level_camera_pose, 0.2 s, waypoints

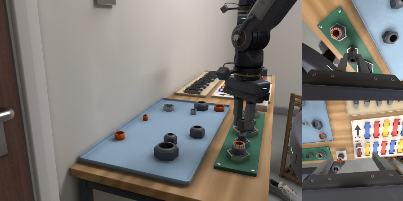R 373 108 1158, -1 100 0, 41 0 91, 110. L 241 267 694, 1 100 1, -46 -1 89, 26. Base. Camera 1164, 0 28 96, 100 1 0
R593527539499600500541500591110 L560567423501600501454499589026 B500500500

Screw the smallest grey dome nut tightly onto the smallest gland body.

R593527539500600500541500591110 L561570423500600500454499589016
